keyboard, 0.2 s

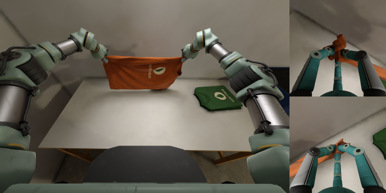R 289 349 693, 0 73 68, 50 59 -63, 5, tips 0 -12 145, 8 3 143, -9 4 143. L -288 349 687, 0 74 67, 49 -58 64, 6, tips 0 12 144, 10 -4 143, -10 -5 144. Base. Head 0 48. Camera 1536, 0 75 67, 100 0 0

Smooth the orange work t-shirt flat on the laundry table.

R> d1 f19 s16 k3 z4 L> f19 s16 k3 x1
